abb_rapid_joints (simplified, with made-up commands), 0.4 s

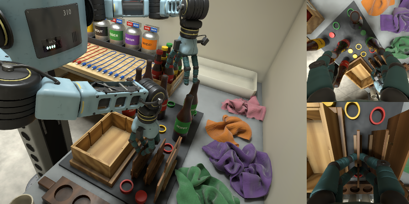R joints 85 22 -103 85 87 -75 65, 490 -60 105, 0 0 -100, 100 -1 0, 0, tips 19 -6 131, 19 9 131, -19 8 131, -19 -7 130. L joints 95 41 -82 92 -87 101 14, 506 177 295, 0 0 -100, 79 -62 0, 112, tips 19 66 131, 19 -66 131, -19 -66 131, -19 66 131. Torso joints 745. Base. Camera 651 -456 608, -28 76 -59, 90 42 11
T_ROB_R: MoveAbsJ [85.3,21.8,-102.8,85.1,86.5,-75.1,64.7], v10, fine, tool0;
T_ROB_R: g_MoveTo 0.0;
T_ROB_R: Set_thumb [18.6,-6.4,130.7];
T_ROB_R: Set_index [18.6,8.5,131.0];
T_ROB_R: Set_middle [-18.6,8.4,131.1];
T_ROB_R: Set_ring [-18.6,-6.7,130.5];
T_ROB_L: MoveAbsJ [94.5,40.6,-81.5,91.9,-86.5,101.3,13.9], v10, fine, tool0;
T_ROB_L: g_MoveTo 111.7;
T_ROB_L: Set_thumb [18.6,66.1,131.0];
T_ROB_L: Set_index [18.6,-66.1,131.0];
T_ROB_L: Set_middle [-18.6,-66.1,131.0];
T_ROB_L: Set_ring [-18.6,66.1,131.0];
Set_torso [745.2];
Set_base [0.0,0.0,0.0];

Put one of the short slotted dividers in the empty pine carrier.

T_ROB_R: MoveAbsJ [88.4,23.0,-100.9,87.4,88.7,-78.3,65.3], v40, fine, tool0;
T_ROB_R: g_MoveTo 0.3;
T_ROB_R: Set_thumb [18.6,19.0,114.8];
T_ROB_R: Set_index [18.6,-27.9,103.2];
T_ROB_R: Set_middle [-18.6,-27.9,103.3];
T_ROB_R: Set_ring [-18.6,27.8,104.8];
T_ROB_L: MoveAbsJ [94.6,40.6,-81.5,91.9,-86.4,101.4,13.9], v10, fine, tool0;
Set_base [-0.1,-0.1,0.0];
